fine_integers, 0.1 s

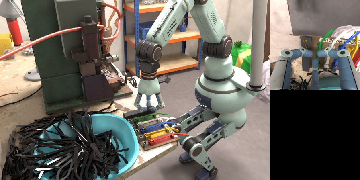R 484 201 41, 0 0 -100, 43 90 0, 16, tips 0 -16 133, 14 8 133, -14 8 133. Base. Camera 848 926 593, -34 -80 -49, -92 40 -3
48361,20062,4147,6874,30629,32,1560,0,-1559,13263,1394,796,13270,-1360,797,13263,0,0,0

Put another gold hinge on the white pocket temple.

47040,18157,4047,2954,31261,-99,1598,0,-1575,13269,1435,838,13266,-1407,837,13261,-9,6,-1
